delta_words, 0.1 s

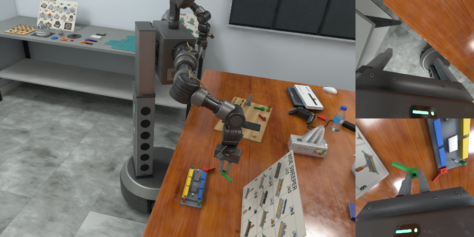R 277 893 1021, 0 100 0, -93 0 36, 19. L 239 782 2244, 0 100 0, 23 0 -97, 110. Base. Camera 975, 4 53 85, 100 -7 0

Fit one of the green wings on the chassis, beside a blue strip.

R left 35 down 3 near 42 ccw 3 close 19 L right 0 B500500500
